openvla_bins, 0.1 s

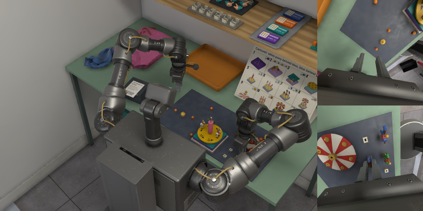R 395 215 1882, 5 70 71, -67 55 -50, 11. L 107 -97 2066, 5 70 71, -26 70 -67, 34. Base. Camera 1566, -5 -70 -71

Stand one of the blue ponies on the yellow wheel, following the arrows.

128 126 126 128 128 128 16 128 128 128 128 128 128 78 128 128 128
